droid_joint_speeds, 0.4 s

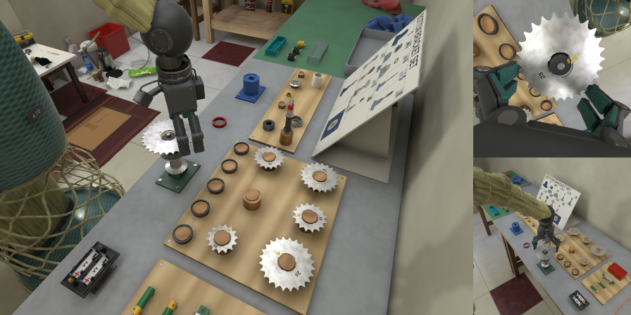R joints 160 -10 8 111 10 -48 -22, 656 -84 121, -1 1 -100, -45 90 1, 110. Torso joints 468. Camera 838 -535 546, -10 68 -73, 99 14 -1

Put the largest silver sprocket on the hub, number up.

[-0.09, 0.00, 0.01, 0.05, 0.00, 0.13, 0.00, 0.13, 0.000]
